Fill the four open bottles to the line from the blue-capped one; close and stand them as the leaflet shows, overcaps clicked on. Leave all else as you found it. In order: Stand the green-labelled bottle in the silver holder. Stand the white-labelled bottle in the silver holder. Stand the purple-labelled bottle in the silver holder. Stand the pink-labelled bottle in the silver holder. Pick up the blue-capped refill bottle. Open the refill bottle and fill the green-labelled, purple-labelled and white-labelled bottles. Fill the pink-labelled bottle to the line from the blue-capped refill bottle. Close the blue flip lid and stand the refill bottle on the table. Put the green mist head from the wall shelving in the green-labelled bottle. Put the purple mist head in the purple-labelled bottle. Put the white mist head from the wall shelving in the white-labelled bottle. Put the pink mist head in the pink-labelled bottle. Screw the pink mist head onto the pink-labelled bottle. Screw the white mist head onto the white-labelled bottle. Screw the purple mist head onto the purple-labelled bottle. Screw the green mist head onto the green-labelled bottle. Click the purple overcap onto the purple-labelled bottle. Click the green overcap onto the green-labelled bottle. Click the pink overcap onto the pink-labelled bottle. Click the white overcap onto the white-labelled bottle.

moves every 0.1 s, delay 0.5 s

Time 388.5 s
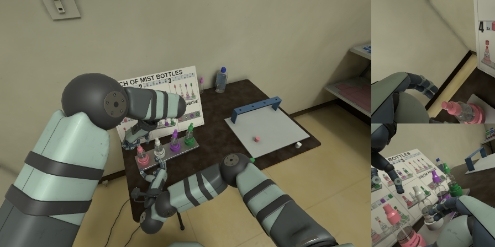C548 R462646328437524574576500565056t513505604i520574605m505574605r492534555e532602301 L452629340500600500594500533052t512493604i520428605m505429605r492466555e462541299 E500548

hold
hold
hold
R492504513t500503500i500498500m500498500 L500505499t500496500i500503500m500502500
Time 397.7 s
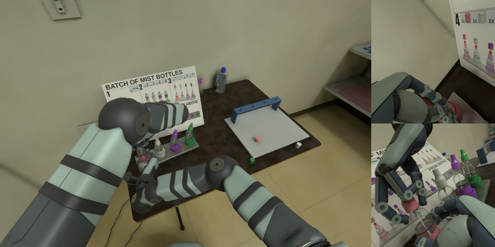C548 R452650342437524574576500565027t513519604i520560605m506559605r491536547e522601298 L454641347500600499594500533012t513467605i520458606m505428605r492467555e468556303 E500548

Lr500500498
Lt501497499
hold
L500500499
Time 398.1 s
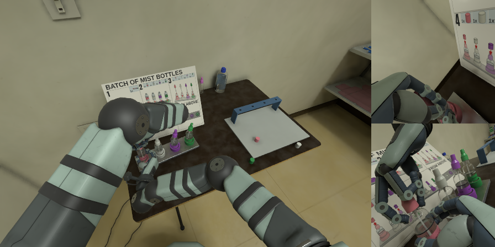C548 R452650342437524574576500565027t513519604i520560605m506559605r491536547e522601298 L454641347500600499594500533008t512464604i520459605m505429605r492466554e468556303 E500548

hold
Lr500499499
hold
L500499499
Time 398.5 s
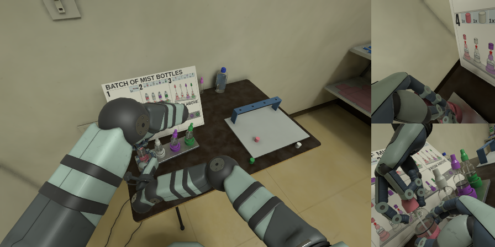C548 R452650342437524574576500565027t513519604i520560605m506559605r491536547e522601298 L453641347500600499594501533008t512465604i520460605m505429605r492466552e468556303 E500548

Rt501524492m499489496
hold
hold
hold
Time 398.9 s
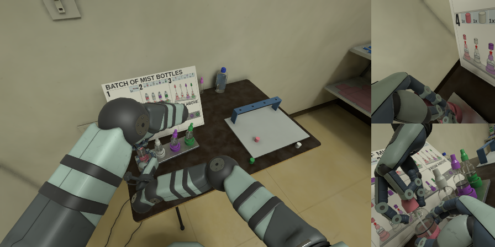C548 R452650342437524574576500565027t513519604i520560605m506559605r491536547e522601298 L453641347500600499594501533008t511465604i520461605m505429605r492465551e468556303 E500548

hold
hold
hold
hold
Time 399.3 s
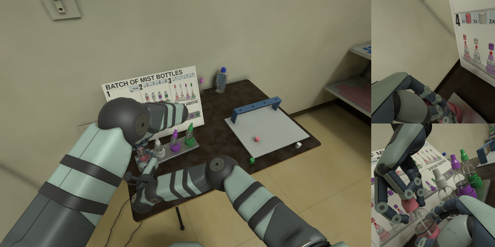C548 R452650342437524574576500565027t513519604i520560605m505559605r491536547e522601298 L453641347500600499594500533007t511465604i520461605m505430605r492465551e468556303 E500548

hold
Lt501497499i500502499
hold
hold
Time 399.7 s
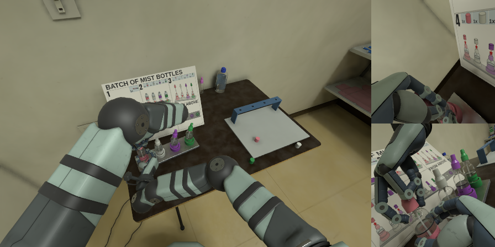C548 R452650342437524574576500565027t513519604i520560605m505559605r491536547e522601298 L453641347500600499594500533007t511465604i520461605m505430605r492465551e468556303 E500548

hold
hold
hold
L500500499
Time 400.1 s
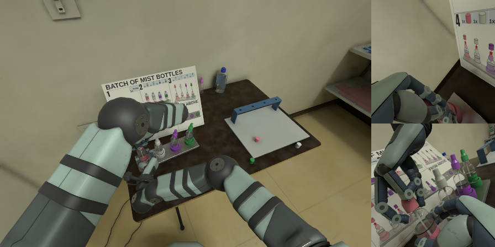C548 R452650342437524574576500565027t513519604i520560605m505559605r491536547e522601298 L453641347500600499594500533007t511465604i520461605m505430605r492465551e468556303 E500548

hold
hold
hold
L500499499
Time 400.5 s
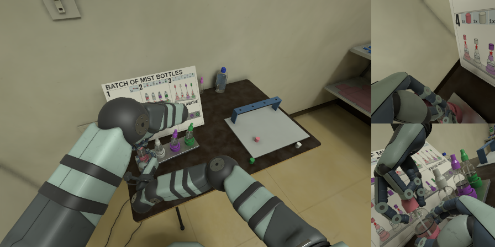C548 R452650342437524574576500565027t513519604i520560605m505559605r491536547e522601298 L453641347500600499594500533007t511466604i520462604m505430605r492465551e468556303 E500548

hold
hold
L500500499500506500500
L499500499500526501500
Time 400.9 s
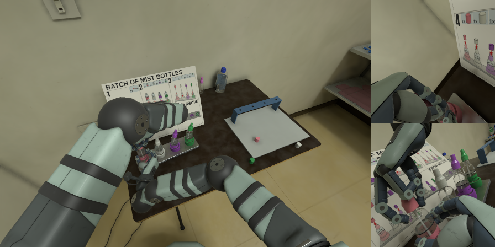C548 R452650342437524574576500565027t513519604i520560605m505559605r491536547e522601298 L453641347500600499594500533007t511466604i520462604m505430605r492465551e468556303 E500548

L499499499500543501500
L501498499500550500500i500497501
L501499499500550500500
L501499499500551500500t501500500i501496501m500502500r500501505
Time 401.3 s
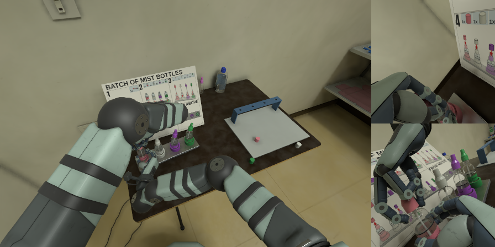C548 R452650342437524574576500565027t513519604i520560605m505559605r491536547e522601298 L453641347500600499594500533007t511466604i520462604m505430605r492465551e468556303 E500548

L500499500500551500500t501498500m500505500
L499499501500551500500m500505500
L498500501500551501500t498501500m500505500
R500500500 L500500500500498500500m500505500
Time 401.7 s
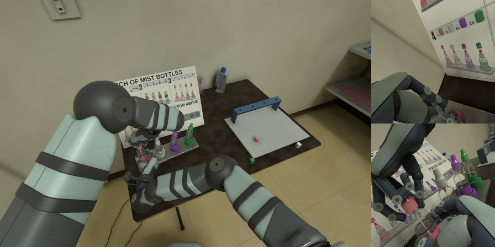C548 R452650342437524574576500565027t513519604i520560605m505559605r491536547e522601298 L453641347499600499598501480006t511466604i520462604m505432605r492465551e463544300 E500548

Li500499500m500505500
Lm500505500
Lm500505500
Lt498499499m500505500
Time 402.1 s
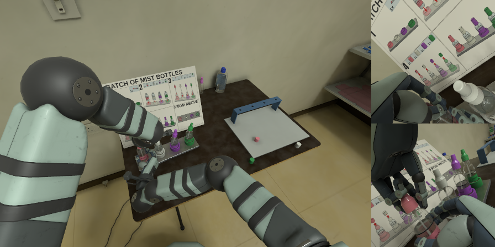C548 R452650343437524574576500565027t513519604i520560605m505559605r491536547e522601298 L454641346500600500557500418006t515467605i520459605m505436605r492467554e454533296 E500548

Li500499501m500505500
Lm500505500
Lt498499500m500505500
Rt500524492m500490497 Lt498500500m500506500
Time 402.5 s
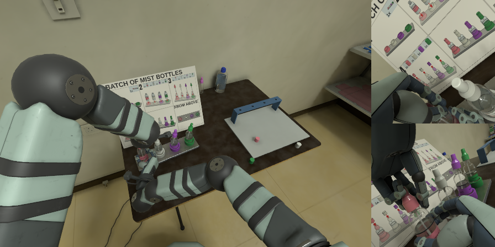C548 R451650343437524574576501565027t514519604i520560605m505559605r491536547e521601298 L454641346500600500558500419005t514469605i520460605m505442605r492466555e453533296 E500548

Lt498496498i499502499m500502498
Lt499492497i499504498m500503497r500500499
Lr500500498
Lt499491497i499503499m500504498r500500498
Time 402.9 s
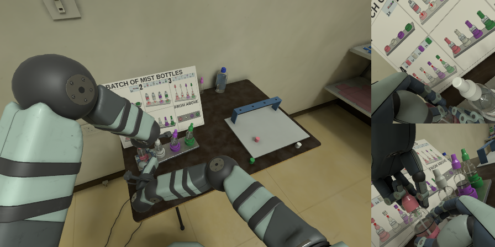C548 R452650343437524574576500565027t514519604i520560605m505559605r491536547e522601298 L454641346500600500558500419003t515469605i520459605m505448605r492466555e454533296 E500548

Lt499491497i499504499r500500498
Lt499490497m499505499r500500498
Lt499489496i498505498r500500498
Lt499488496i498505498m499505498r500500498
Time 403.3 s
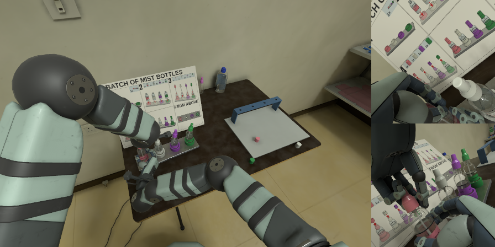C548 R452650343437524574576500565027t514520604i520560605m506559605r491536547e522601298 L454641346500600500558500419002t515469604i520460605m505449605r492466555e454533296 E500548

Lt498494498i499503499m500503499r500500498
Lt498495498m500502499r500500498
Lr500499498
Lt498493498m500503499
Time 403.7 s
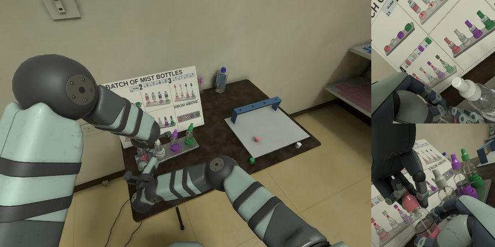C548 R452650343437524574576500565027t514520604i520560605m506559605r491536547e522601298 L454641346500600500558500419000t515467604i520460605m506450605r492466553e454533296 E500548

Lt498492497i498504498
Lt498491497i498505498m500504499r500500499
Lt498490496m500504498r500500498
Li498506498m499505498
